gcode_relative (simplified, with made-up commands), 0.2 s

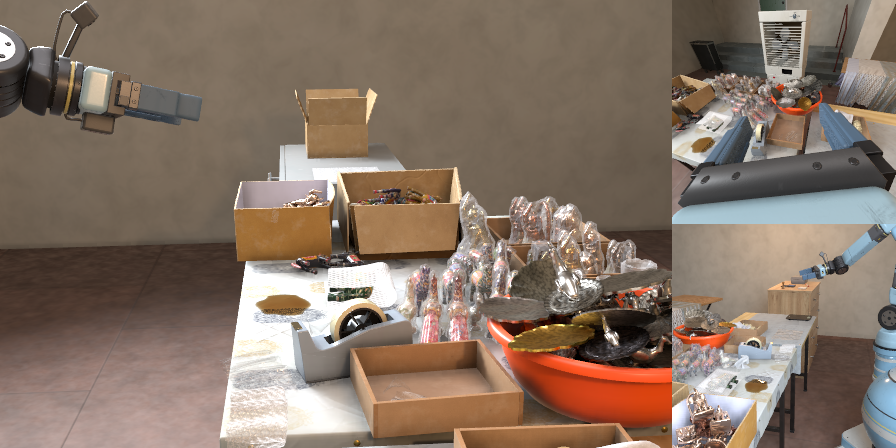R 579 307 1193, 45 86 -25, 89 -42 16, 94. Camera 1402 -334 1306, -64 72 -25, 75 66 -1

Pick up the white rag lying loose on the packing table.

G91 G1 X-9.3 Y42.9 Z-17.2 A-3.7 B3.3 C-1.8 S94.0
